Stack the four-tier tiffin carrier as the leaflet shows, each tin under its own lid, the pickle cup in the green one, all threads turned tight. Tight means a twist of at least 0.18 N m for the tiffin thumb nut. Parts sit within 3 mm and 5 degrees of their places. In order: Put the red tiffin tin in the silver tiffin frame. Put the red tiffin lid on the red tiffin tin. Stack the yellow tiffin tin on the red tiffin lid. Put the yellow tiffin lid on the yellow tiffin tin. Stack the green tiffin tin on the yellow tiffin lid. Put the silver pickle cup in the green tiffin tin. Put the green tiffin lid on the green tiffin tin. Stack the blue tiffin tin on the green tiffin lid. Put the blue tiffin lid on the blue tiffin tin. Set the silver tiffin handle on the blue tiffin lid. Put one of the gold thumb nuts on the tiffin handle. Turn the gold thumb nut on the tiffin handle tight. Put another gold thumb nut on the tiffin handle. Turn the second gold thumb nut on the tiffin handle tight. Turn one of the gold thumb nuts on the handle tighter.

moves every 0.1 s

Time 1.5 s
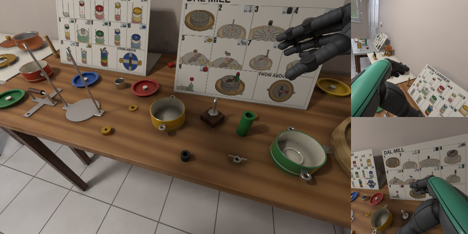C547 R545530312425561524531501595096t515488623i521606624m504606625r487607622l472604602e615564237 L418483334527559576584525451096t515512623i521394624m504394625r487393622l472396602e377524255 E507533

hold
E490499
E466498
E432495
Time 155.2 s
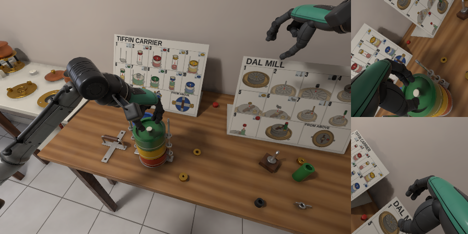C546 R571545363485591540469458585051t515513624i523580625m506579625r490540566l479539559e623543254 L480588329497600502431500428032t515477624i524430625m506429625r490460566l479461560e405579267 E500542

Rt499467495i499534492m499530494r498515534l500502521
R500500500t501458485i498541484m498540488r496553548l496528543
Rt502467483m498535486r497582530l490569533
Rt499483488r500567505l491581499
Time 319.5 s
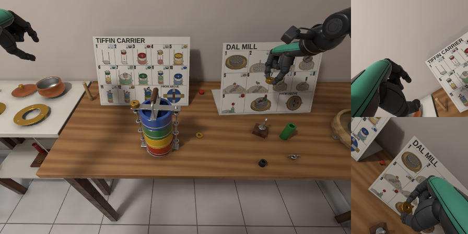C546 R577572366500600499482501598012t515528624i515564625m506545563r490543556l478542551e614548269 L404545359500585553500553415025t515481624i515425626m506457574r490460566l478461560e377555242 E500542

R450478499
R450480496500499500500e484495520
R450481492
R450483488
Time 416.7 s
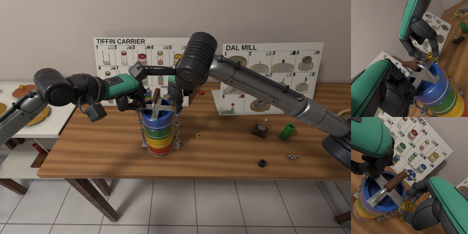C546 R502579340500600500484500599017t513533623i524564625m506566625r490543556l478542551e583558291 L475581341525593526434536434000t521456580i517449625m507456575r490460566l478461559e390572257 E500542

R500499501500504500500
R500499501500504500500
R500499501500504500500
R500499501500504500500
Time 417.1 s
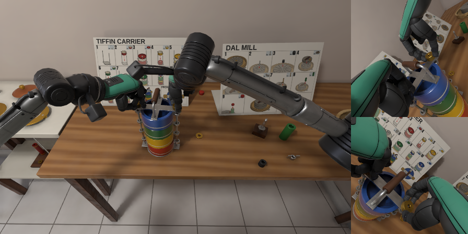C546 R502579340499600500490500599017t513533623i524564625m506566625r490543556l478542551e582558291 L475581341525593526434536434000t521456580i517449625m507456575r490460566l478461559e390572257 E500542

R500499501500504500500
R500499501499504500500t507525490i497488496m500484493
R500499501499504500500
R500499501500504499500
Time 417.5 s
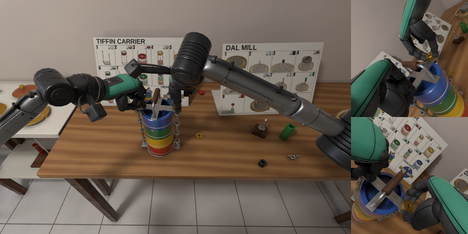C546 R502579340499600500495500600018t514532623i524564625m507566625r490543556l478542551e581558291 L475581341525593526434536434000t521456580i517449625m507456575r490460566l478461559e390572256 E500542

R500499501500505499500
R500499501500507500500
R500499501500510500500
R500500501500512500500
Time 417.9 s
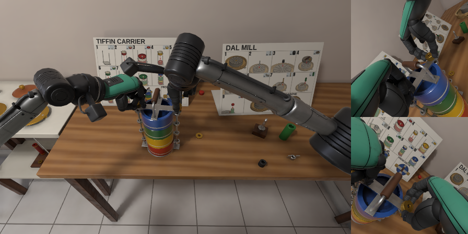C546 R502579340500600500507500600018t515532624i524564625m507566625r490543556l478542551e579558292 L475581341525593526434536434000t521456580i517449625m507456575r490460566l478461559e390572257 E500542

R500499501500512500500
R500499501499511500500e491497504
R500499501499510500500
R500499501500507500500
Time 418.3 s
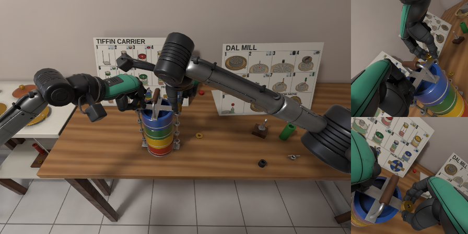C546 R501579340499600500522500598018t514532624i524564625m507566625r490543556l478542551e575558294 L475581341525593526434536434000t521456580i517449625m507456575r490460566l478461559e390572256 E500542

hold
Li500500499
hold
Rt505520493i498490497m499488495
Rt502507498i499497499m500496499
Rt500499500i500501500m500501500
Rt500499500i500501500m500501500
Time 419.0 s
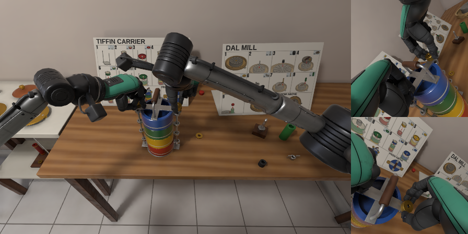C546 R501579340499600500523500597021t514530624i524566625m507568626r490543556l478542551e574558294 L475581341525593526434536434000t521456580i517449625m507456575r490460566l478461559e390572257 E500542

Rt500499500i500502500m500502500
Rt500498500i500502500m500502500
Rt500493500i500505500m500505500r500499501l500499501
R500501501t501492500i499507500r500499502
Ri500505500m500502499r500498506l501498505
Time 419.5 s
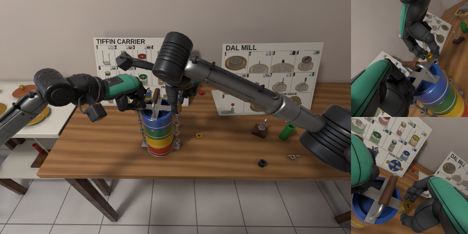C546 R502579340499600500523500597033t514524624i524571625m507573626r490542557l478541552e574558294 L475581341525593526434536434000t521456580i517449625m507456575r490460566l478461559e390572257 E500542

R500501501i500501500r500499504l501499504
Rr500499507l501498504
Rr500499505l500500504
Rr500499503
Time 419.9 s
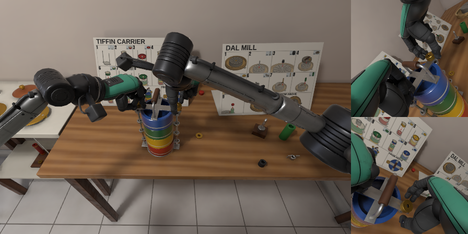C546 R502579340499600500523500597036t515522624i524572625m507573625r490541564l479539557e574558294 L475581341525593526434536434000t521456580i517449625m507456575r490460566l478461559e390572257 E500542

R500500501500496499500r500500502l500500502
R500500501500492499500r500500501
R500501502499487500500
R500501502499482500500
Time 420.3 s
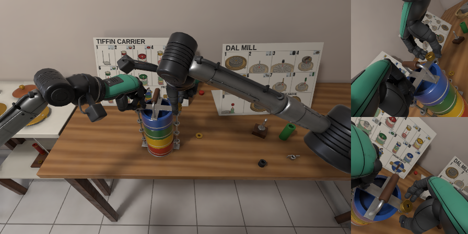C546 R502579340500600500512500599036t515522624i524572625m507573625r490540566l478539559e577558293 L475581341525593526434536434000t521456580i517449625m507456575r490460566l478461559e390572257 E500542

R499500501500480500500
R499500501500481500500
R500500501500481500500
R500500501500481501500
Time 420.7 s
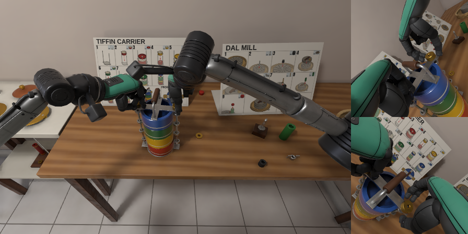C546 R502579340501600500483500599036t515522624i524572625m507573625r490540566l478539559e583558291 L475581341525593526434536434000t521456580i517449625m507456575r490460566l478461559e390572257 E500542

R500501501499482501500
R500501501499484500500
R500500502500488500500e508496498
R500500502500493500500
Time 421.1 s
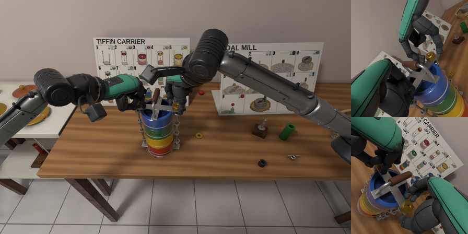C546 R502579340501600500461500592036t515522624i524572625m507573625r490540566l478539559e587557289 L475581341525593526434536434000t521456580i517449625m507456575r490460566l478461559e390572257 E500542

hold
R500501501500499500500
hold
hold
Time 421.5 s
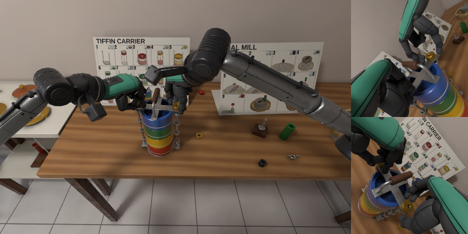C546 R502579340501600500458500591036t515522624i524572625m507573625r490540566l478539559e588556289 L475580341525593526434536434000t521456580i517449625m507456575r490460566l478461559e390572257 E500542

hold
hold
hold
R500501502
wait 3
Rt500504500i500496500m500496500
hold
Ri500496500m500496500
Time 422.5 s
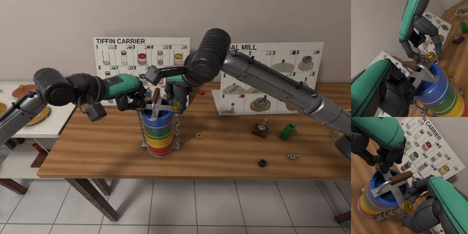C546 R502579340501600500458500591029t515525624i524569625m507569625r490540566l478539559e588557289 L475580341525593526434536434000t521456580i517449625m507456575r490460566l478461559e390572257 E500542

Rt500503500i500496500m500496500
Ri500496500m500496500
Rt500503500i500496500m500501500
Rt500503500i500498500
Rt500503500i500501500
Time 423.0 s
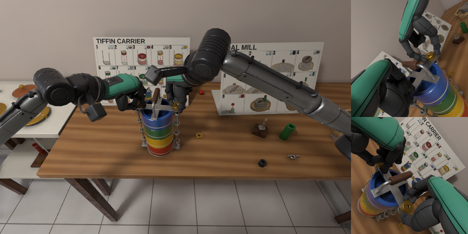C546 R502579340501600500458500591023t515529624i524565625m507569625r490540566l478539559e588557289 L475580341525593526434536434000t521456580i517449625m507456575r490460566l478461559e390572257 E500542

Rt500503500
Rt500503500
Rt500503499i499497499m499498499
Rt501514496i499491498m499493498r500500498l501501498
Rt502524491i498486496m499488496r500500497
Rt503526490i498486496m500488496r500500497l501501497
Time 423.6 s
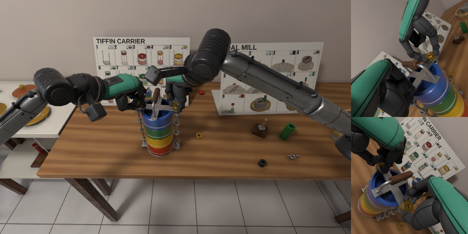C546 R502579340501600500458500591018t515532624i524564625m506566624r490540564l479540557e588557289 L475580341525593526434536434000t521456580i517449625m507456575r490460566l478461559e390572257 E500542

Rt503527489i498486496m500488496r500500497
Rt503523491i498488496m500490496r500500497l500500498
Rt502518494i498491498m500493498r500500497l500500498
Ri498491497r500500497l500500498
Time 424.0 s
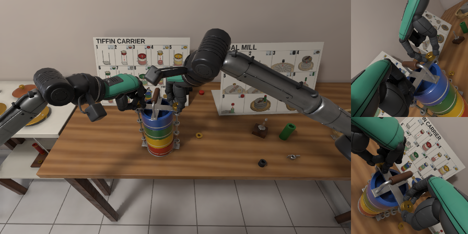C546 R502579340501600500458500591018t515532624i524564625m506566624r490540561l479540555e588557289 L475580341525593526434536434000t521456580i517449625m507456575r490460566l478461559e390572257 E500542

Rl500501498
R499501502499503500500m500492497r500501497l500501498
R499501502500507500500
R500501501500510500500
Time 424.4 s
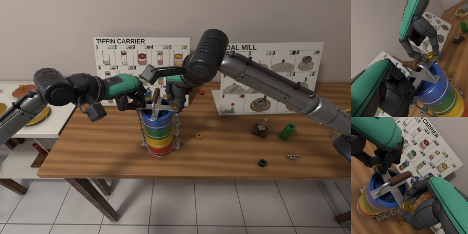C546 R502579340500600500462500593018t514531624i524564625m506566624r490541558l478541552e587557289 L475580341525593526434536434000t521456580i517449625m507456575r490460566l478461559e390572257 E500542

R500501501500511500500t503520493i498490497r500501499l500501499
R500501502500511500500t505523491i498489496m499490496
R500500502500511500500t506526490i498487496m499488495r499501499
R500500502499512499500t507527489m499487495r499501499
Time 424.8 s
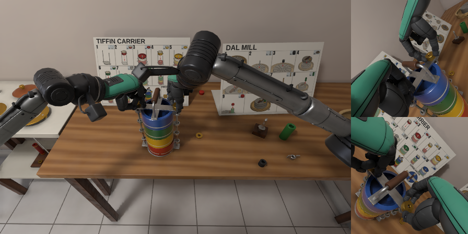C546 R502579340500600500480500598018t513532624i525563625m506567624r490542556l478542551e585557290 L475580341525593526434536434000t521456580i517449625m507456575r490460566l478461559e390572257 E500542

R501500502500512499500
R501500502500512500500i497488496r500501499
R501500502500512500500
R501500502500510500500
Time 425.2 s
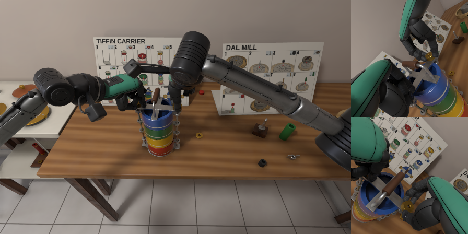C546 R501579340500600500496500600017t514532624i525563625m506567625r490543556l478542551e581558292 L475580341525593526434536434000t521456580i517449625m507456575r490460566l478461559e391572257 E500542

R501500502500507500500
R501501502500505499500
R501500501500504499500 Li500501499
R502500502499504500500
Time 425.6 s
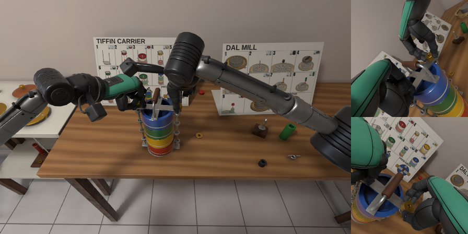C546 R501579340500600500503500600017t514532623i525563625m506567625r490543556l478542551e579558293 L475580341526593526434536434000t521456580i517449625m507456575r490460566l478461559e391572257 E500542

R502500502499504500500 Li500501499
R502500501500504500500 Li500501499
R502501501500504500500 Li500501499
R502501502500504499500 Li500501499
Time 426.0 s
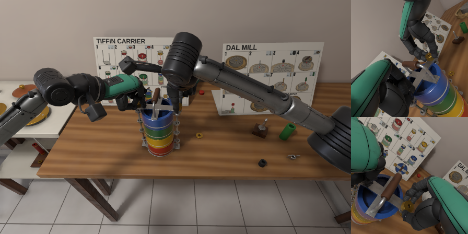C546 R501579340500600500509500600017t514532623i525563625m506567625r490543556l478542551e578558293 L475580341526593526434536434000t521456580i517449625m507456575r490460566l478461559e391572257 E500542

R502500502500504499500 Li500501499
R502500501500505500500t507526489i497487495 Li500501499
R502500501499505500500
R502500501499506500500
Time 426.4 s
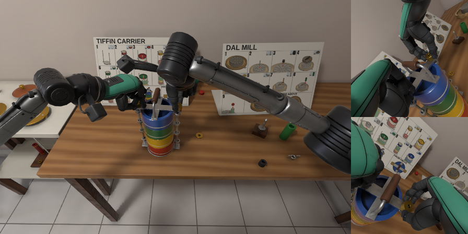C546 R501579340500600500515500599017t515533623i525563625m506567625r490543556l478542551e576558293 L475580341526593526434536434000t521456580i517449625m507456575r490460566l478461559e391572257 E500542

R502500501500508500500e495497503
R502500501500508499500 Li500501499
R502500501
hold
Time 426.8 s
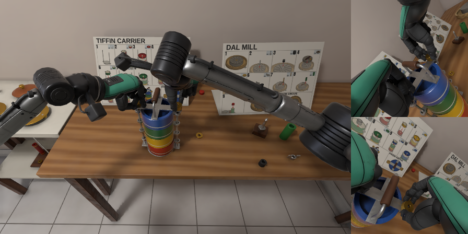C546 R501579340501600500523500597016t517533623i524563625m506567625r490543556l478542551e574557294 L475580341526593526434536434000t521456580i517449625m507456575r490460566l478461559e391572257 E500542

Rt503525490
hold
R501500501500500500500
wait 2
R501500501
Rt502515495i498492498m500492497
Rt500503500i500499500m500498500
Rt500499500i500501500m500501500
Rt500499500i500501500m500501500
Rt500499499i500502499m500502499
Rt500498500i500502500m500502500
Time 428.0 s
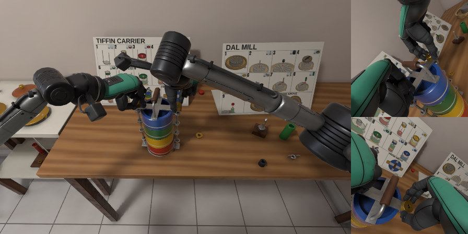C546 R501579340501600500523499597022t516530624i525565625m506569625r490543556l478542551e574557294 L475580341525593526434536434000t521456580i517449625m507456575r490460566l478461559e390572257 E500542

Rt500492500i499506500m500506500r500498502l500499502
Rt499491500i499507500m500504500r500499504
Rt499494500i499505500m500501500r500497505l501498505 Li500501499
Rr500499506l500499504 Li500501499
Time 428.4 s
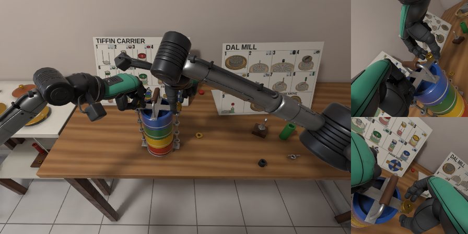C546 R501579340501600500523500597036t516522624i524572625m506573625r490541560l478540554e574557294 L475580341525593526434536434000t521456580i517449625m507456575r490460566l478461559e390572257 E500542

Rl500500503 Li500501499
Rr500501503l500500502 Li500501499
R500501501500499500500i500499500r500500502 Li500501499
R500501501499495500500r500500502l501500501 Li500501499
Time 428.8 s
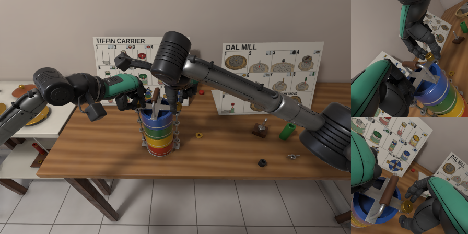C546 R501579340501600500522499597036t515521624i524573625m506572625r490540564l478540558e574557294 L475580341525593526434536434000t521456580i517449625m507456575r490460566l478461559e390572257 E500542

R501501501499491500500l501500501 Li500501499
R501500501500486500500 Li500501499
R501500501500482501500l500499501 Li500501499
R500500502499481501500 Li500501499
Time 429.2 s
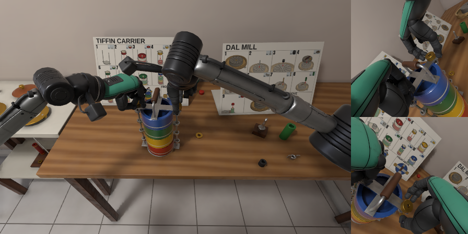C546 R502579340500600500503500600035t515521624i524572625m506572625r490540566l479540559e579557292 L475580341525593526434536434000t521456580i517449625m507456575r490460566l478461559e390572257 E500542

R500501502499481500500 Li500501499
R499500501500480500500 Li500501499
R500500501500481501500
R500500501500483501500
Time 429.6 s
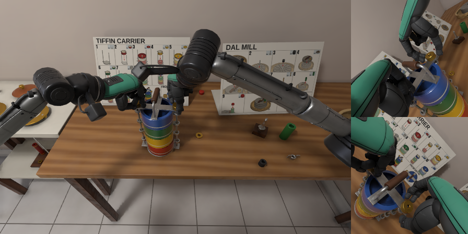C546 R502578340500600500474500597035t515521624i524572625m506572625r490540566l478539559e585557290 L475580341525593526434536434000t521456580i517449625m507456575r490460566l478461559e390572257 E500542

R500501501500486501500 Li500501499
R500501502500490500500
R500501502499493500500
hold
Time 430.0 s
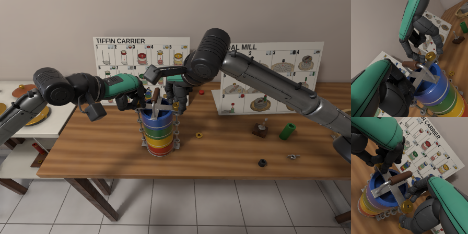C546 R502579340500600500460500591035t515521624i524572625m506572625r490540566l478539559e587557289 L475580341525593526434536434000t521456580i517449625m507456575r490460566l478461559e390572257 E500542

hold
hold
Rt500504500i500496500m500496500
Li500500499
Ri500496500m500496500
